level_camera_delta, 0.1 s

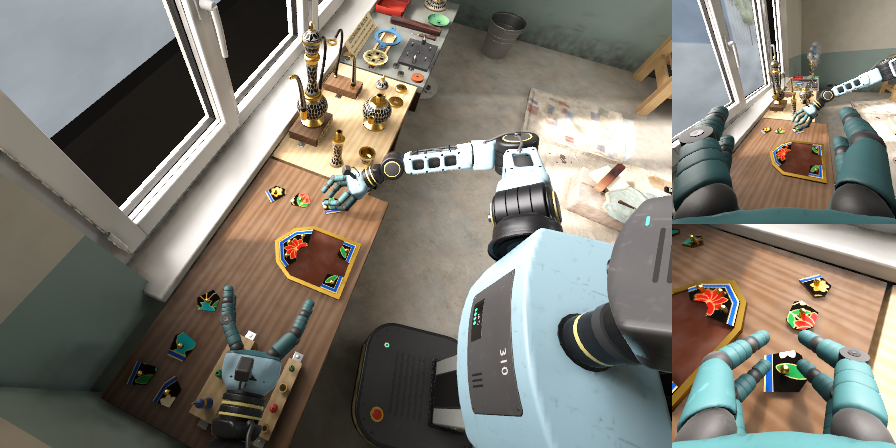R 28 820 559, -78 61 -12, -15 0 99, 29, tips 19 -22 131, 19 23 131, -19 22 131, -19 -23 132. L -82 530 144, 13 7 99, 99 8 -14, 112, tips 19 66 131, 19 -66 131, -19 -66 131, -19 66 131. Base. Camera 869, 5 87 49, 100 -6 0

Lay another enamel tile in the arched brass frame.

R500513501500500500488t500506500i500494500m500494500r500506500 L500500500500500500500
